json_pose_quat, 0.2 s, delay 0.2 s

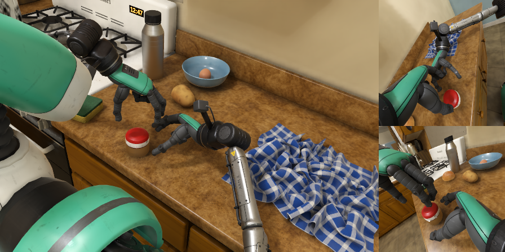R 434 32 61, -54 63 -56, 76 65 0, 84, tips 15 -3 125, 24 96 126, 6 97 125, -10 40 66, -21 39 60. L 402 67 131, 0 -1 -100, -66 75 -1, 78, tips 15 0 124, 24 -93 125, 6 -93 125, -10 -40 66, -21 -39 60. Camera -65 -413 635, 64 45 -62, 61 -79 7
{"right": {"position": [0.434, 0.032, 0.061], "rotation": [0.427, -0.372, -0.801, -0.197], "gripper": 0.084, "thumb": [0.015, -0.003, 0.125], "index": [0.024, 0.096, 0.126], "middle": [0.006, 0.097, 0.125], "ring": [-0.010, 0.040, 0.066], "little": [-0.021, 0.039, 0.060]}, "left": {"position": [0.402, 0.067, 0.131], "rotation": [0.001, -0.350, 0.937, -0.003], "gripper": 0.078, "thumb": [0.015, 0.000, 0.124], "index": [0.024, -0.093, 0.125], "middle": [0.006, -0.093, 0.125], "ring": [-0.010, -0.040, 0.066], "little": [-0.021, -0.039, 0.060]}}

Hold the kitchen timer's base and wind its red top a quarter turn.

{"right": {"position": [0.444, 0.052, 0.061], "rotation": [0.426, -0.373, -0.800, -0.197], "thumb": [0.015, -0.002, 0.125]}, "left": {"position": [0.413, 0.087, 0.132], "rotation": [0.000, -0.350, 0.937, -0.003], "thumb": [0.015, -0.001, 0.124], "ring": [-0.010, -0.041, 0.066], "little": [-0.021, -0.039, 0.059]}}
